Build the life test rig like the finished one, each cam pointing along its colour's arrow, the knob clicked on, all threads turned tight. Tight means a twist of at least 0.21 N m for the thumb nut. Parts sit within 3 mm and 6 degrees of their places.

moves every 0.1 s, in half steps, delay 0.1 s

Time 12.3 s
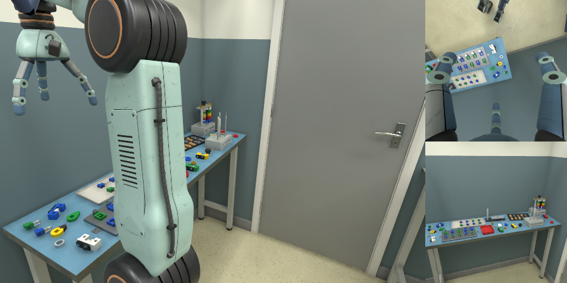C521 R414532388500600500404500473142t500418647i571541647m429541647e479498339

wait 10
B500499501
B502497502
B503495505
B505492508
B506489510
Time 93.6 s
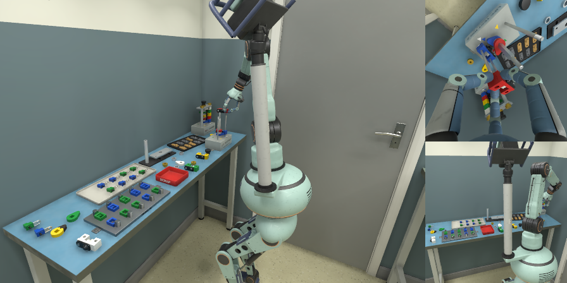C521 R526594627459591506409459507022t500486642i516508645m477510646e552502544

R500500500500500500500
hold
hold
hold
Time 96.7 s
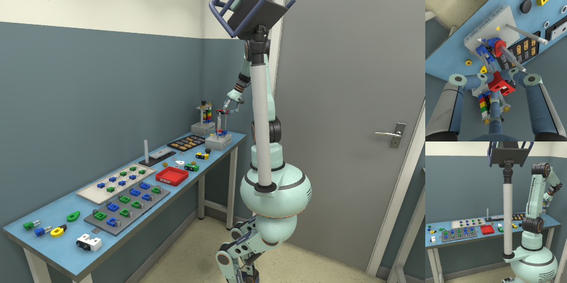C521 R526596627458591504409458502022t500486641i516507645m477510647e552503547

Ri483494491
hold
R500500500
R500504500
R500510500500502502500
R500512500500504502500m519490492
R500512500500506502500
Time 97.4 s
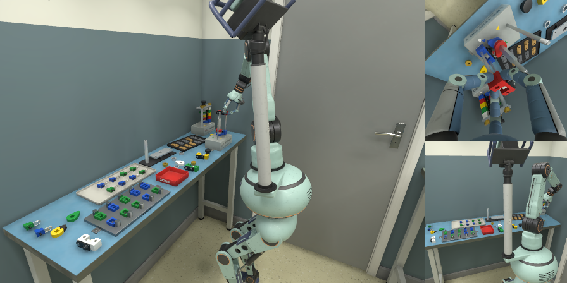C521 R526598627457590504410457503022t500486641i516508645m477510647e552503547

R500510500
hold
hold
R500506498504502502500
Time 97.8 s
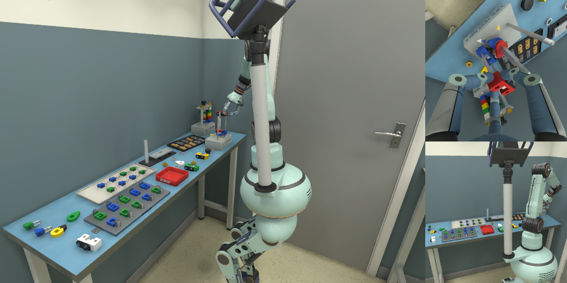C521 R526599627457590505410457505022t500486641i516508644m476510647e552503547

R500516496508504503500
R502530498508502501500
R502544498
R500558498
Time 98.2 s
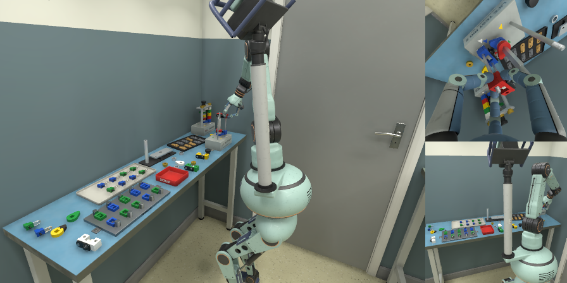C521 R526605627456589510411455504022t500486641i515508644m476510647e552503548

R500562500
R502558500
R502552498t500508496m520491490
R500536498
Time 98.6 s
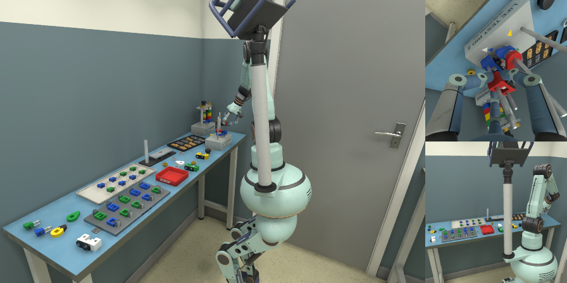C521 R526618627456589510411455504022t500486641i515508644m476510647e551506555

R502520500
R502510498
hold
R500500500
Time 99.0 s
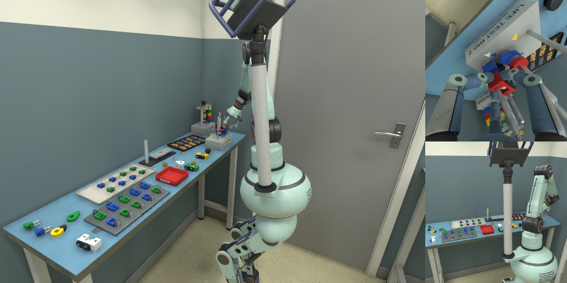C521 R526621627456589510411455504022t500487641i515508644m476510647e551507557

hold
Rt500506498i487495494m515493494
Rt500502499i496498498m505498498
R500498500t500499500i501501500m499501500
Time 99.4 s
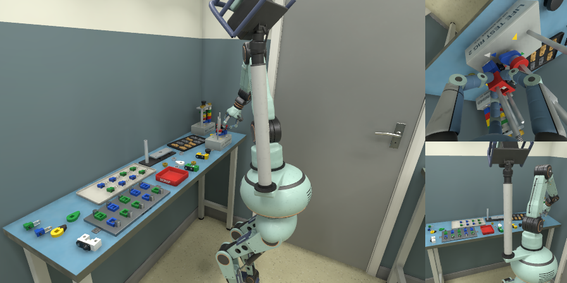C521 R526621627456589510411455504022t500486642i516508645m476510647e551507557

Rt500497500i503502500m497502500
Rt500495500i504502500m496502500
Rt500487503i509506501m496504499
Rt500487503m499504499
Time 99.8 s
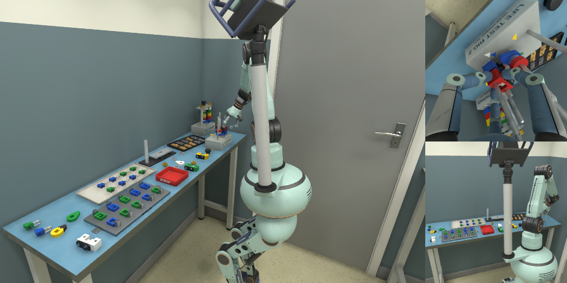C521 R526621627456589510411455504033t500481642i520510645m472513647e551507557

Rt500490504
Rt500495502i503503501m501501500
R500498500t500497502m501500500
R500496500
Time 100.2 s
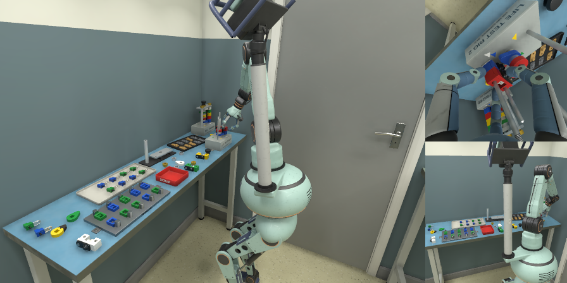C521 R526621627456589510411455504045t500470646i526515646m472516647e551507557

R500496500
R500494500i501500500
R500484500
R500470500
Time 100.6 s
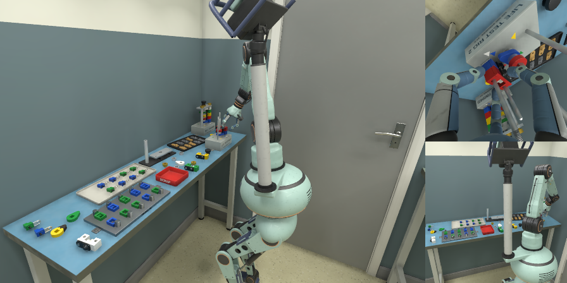C521 R526619627456589510411455504046t500469647i527515646m473516647e551506556

R500448500
R500428500
R500416500
R500410502
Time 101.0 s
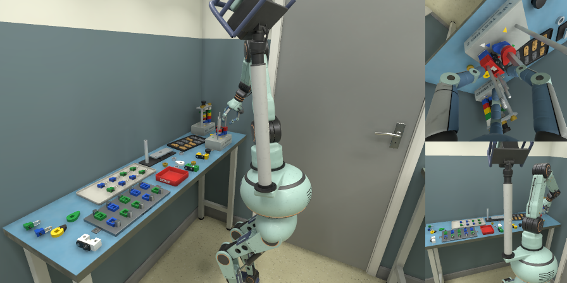C521 R526604627456589510411455504047t500469647i527515646m473516647e552503547

R500410502
R498412498t500503500i497498500m504498500
R489420487500496498500t500505498i495497498m506497498
R478434472502490496500t500503500i497499500m503498500
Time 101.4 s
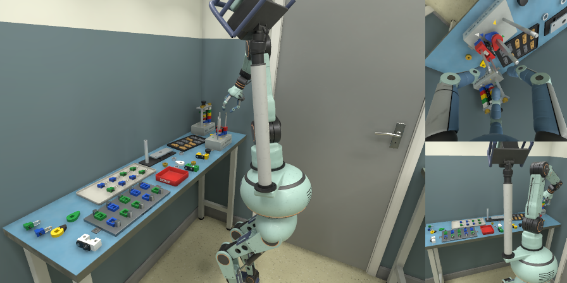C521 R525586626457590510410456503042t500471647i525514646m475514646e552500538

R457468441503482492500t500506498i494497498m506497498
R437498412505478488500t500499501i501501501m499501501
R426522397507474485500t500505499i493496498m507496498
R426534397507474485500t500498501i502501501m498501501
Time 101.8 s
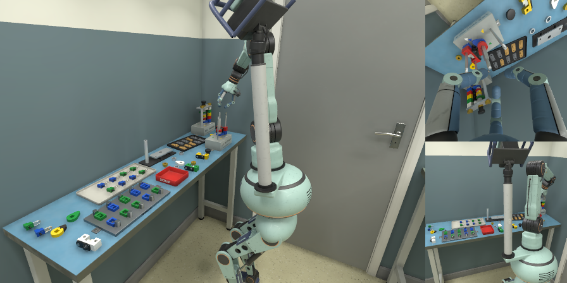C521 R514584609463593507407464488035t500474646i522513646m478513646e553498524

R426542395505472486500
R426546397503472488500t500497501
R426548397501472488500
R428550399501474488500
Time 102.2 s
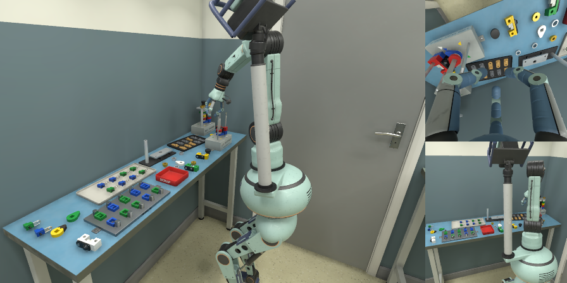C521 R498594587473596504409475468038t500473647i523513646m477513646e559498518

R428552401501474488500
R426552399501472488500
R426554397501472488500
R426556397499472488500
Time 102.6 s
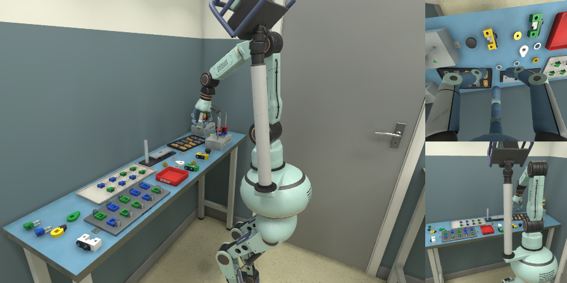C521 R483605565482598502415485450038t500473647i523513646m477513646e557498524

R428558399497472488500
R426560399497472490500
R428564401497472490500
R437564412497474490500
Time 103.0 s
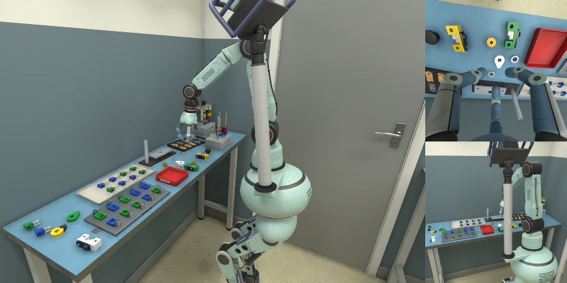C521 R468617543491600499426492433038t500473647i523513646m477513646e541501529

R451566433495476490500
R469564458495482492500
R484556479496488496500
R496546494498490498500
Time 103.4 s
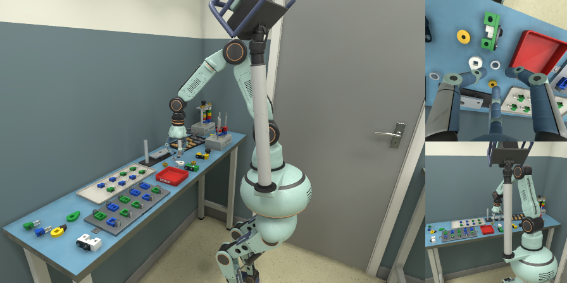C521 R461631533497600496436495424038t500473647i523513646m477513646e525508530

R500532500
R500522502
R500512502
R500506500
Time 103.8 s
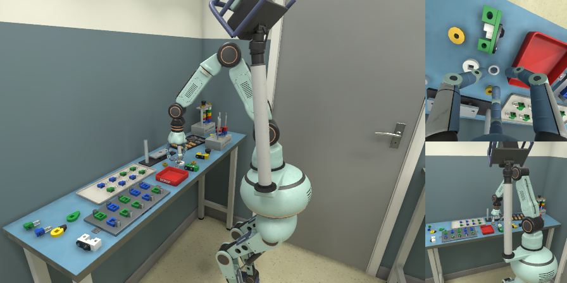C521 R461636533498600496438495422038t500473647i523513646m477513646e521510530

hold
R500502500
hold
hold
R500504500
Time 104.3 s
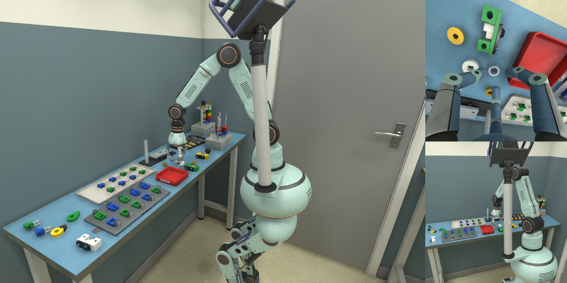C521 R461636533498600496438495422038t500473647i523513646m477513646e521510530

R500510502
R498520504
R498528504
R498530504
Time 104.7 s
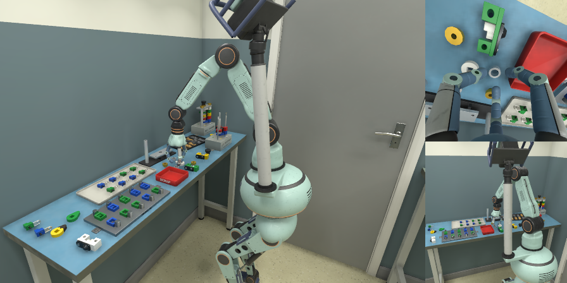C521 R461640533498600496438495422038t500473647i523513646m477513646e518512531

R498528502t500506500i496498500m505497500
R500522500t500512500i490495500m510494500
R500514500t500511500i490494500
R500506500t500504498i495497498m505497498
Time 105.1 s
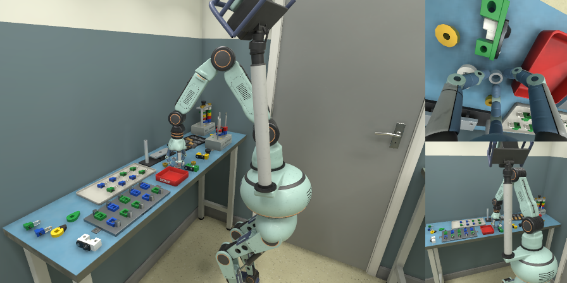C521 R460645534498600496438495422023t500482647i517510647m483510647e514514531

Rt500503497i496497497m505497496
Rt500504497i495497496m506496496
Rt500508498i492496498m508495497
Rt500506499i494497499m506496499
